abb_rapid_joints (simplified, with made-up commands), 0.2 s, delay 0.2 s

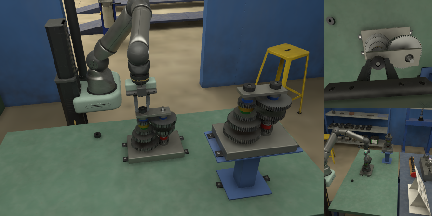R joints 20 39 -71 96 39 73 170, 225 -473 215, 0 0 -100, 100 0 0, 31. Torso joints 477. Base. Camera 170 -1362 797, 12 83 -55, 99 -16 -2
MoveAbsJ [20.4,39.2,-71.4,96.5,39.0,73.2,170.2], v10, fine, tool0;
g_MoveTo 31.1;
Set_torso [476.6];
Set_base [0.0,0.0,0.0];

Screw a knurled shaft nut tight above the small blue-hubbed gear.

MoveAbsJ [21.7,37.2,-68.2,96.3,36.2,71.9,158.4], v80, fine, tool0;
g_MoveTo 42.1;
Set_base [0.1,0.0,0.0];
